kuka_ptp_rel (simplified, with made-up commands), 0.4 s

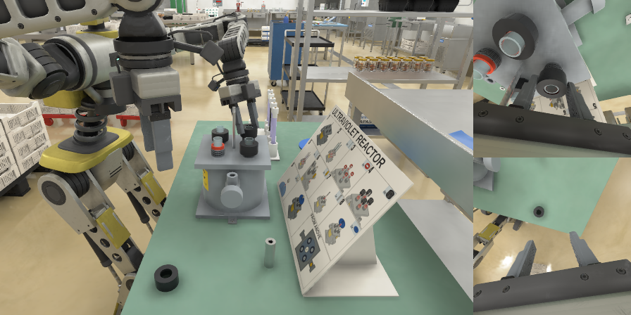R joints 135 65 -121 94 -71 100 -20, 420 -380 331, 0 0 -100, 71 -71 0, 58. L joints 101 32 -100 113 -98 71 53, 440 52 210, 29 -17 -94, 50 87 0, 47. Torso joints 376. Base. Camera 641 -725 523, -26 85 -45, 96 29 1

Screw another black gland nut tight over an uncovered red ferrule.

L: PTP_REL {A1 -0.40, A2 -0.19, A3 -0.30, A4 0.12, A5 -0.77, A6 -0.20, A7 0.92}
L: GRIP(37.0)
